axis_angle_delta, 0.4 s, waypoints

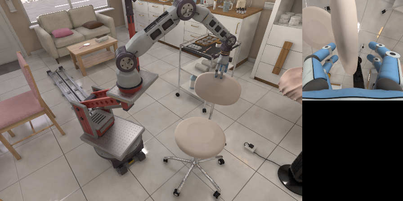R 755 452 887, 0 1 -100, 7 100 1, 81, tips 18 -49 146, 18 47 147, -18 47 147, -18 -49 147. Base. Camera 925 -762 1594, -42 65 -63, 86 50 -7

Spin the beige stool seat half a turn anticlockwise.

position: 0.0 0.8 7.5; rotation: -0.36 0.72 -0.59 0.1; gripper: 11.4; thumb: 0.0 -1.8 0.0; index: 0.0 1.9 0.0; middle: 0.0 1.9 0.0; ring: 0.0 -1.8 0.0
base: 0.0 0.0 0.0
